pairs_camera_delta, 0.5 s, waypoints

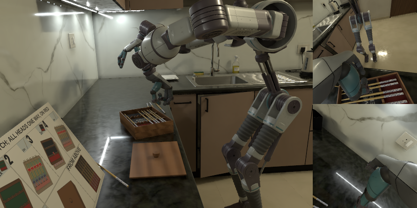R -155 -252 1687, 4 96 28, -98 9 -16, 119, tips 21 -14 152, 30 130 154, 6 130 154. L 25 7 1310, -8 100 -2, -81 -7 -59, 3, tips 24 -41 133, 26 -75 136, 9 -54 93. Base. Camera 1284, -4 -96 -28

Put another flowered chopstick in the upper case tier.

R: position x=+0 y=-1 z=+0 rotation rx=+0.0 ry=+0.0 rz=+0.1 index index_x=+0 index_y=+0 index_z=+0 middle middle_x=+0 middle_y=+0 middle_z=+0 | L: position x=-13 y=-23 z=+32 rotation rx=-19.6 ry=-28.7 rz=+0.9 grip=+1 thumb thumb_x=+0 thumb_y=+0 thumb_z=+0 index index_x=+0 index_y=+1 index_z=+0 middle middle_x=+0 middle_y=+0 middle_z=+1 | base forward=+0 left=+0 turn_left=+0.0
